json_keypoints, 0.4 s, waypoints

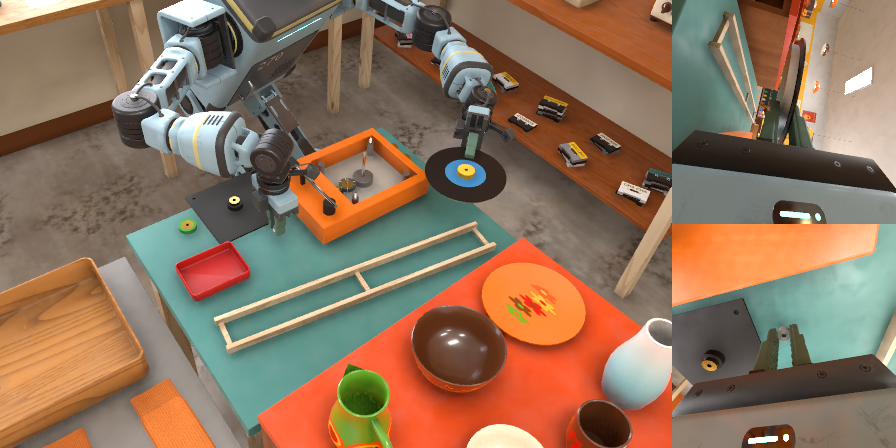R 530 -449 36, 0 1 -100, 97 -24 0, 17. L 765 -73 132, 43 -90 -1, 1 0 100, 13. Camera 1231 -1097 1030, -44 54 -72, 75 66 3
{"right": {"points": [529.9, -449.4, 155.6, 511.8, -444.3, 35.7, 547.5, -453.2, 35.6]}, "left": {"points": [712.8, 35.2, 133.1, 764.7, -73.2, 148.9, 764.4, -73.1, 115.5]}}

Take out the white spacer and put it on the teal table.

{"right": {"points": [528.6, -450.1, 131.0, 519.1, -447.2, 11.0, 538.5, -452.0, 11.0]}, "left": {"points": [712.5, 35.5, 133.2, 764.3, -72.7, 143.7, 764.2, -72.9, 123.7]}}
